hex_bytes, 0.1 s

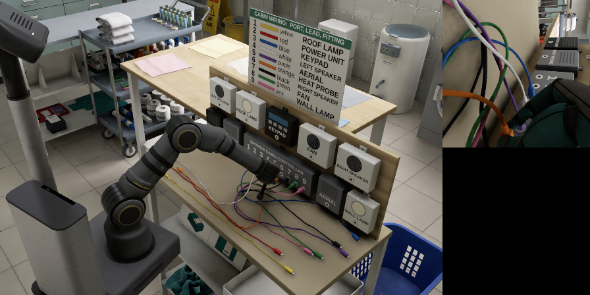R 171 977 1234, 54 77 35, -55 0 84, 2, tips 13 29 105, 13 50 106, 6 38 54. Base. Camera 1054, 0 56 83, 100 1 0

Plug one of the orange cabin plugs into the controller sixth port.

7D28128567D28027CBFFF8028217F8800800800800800800800800800
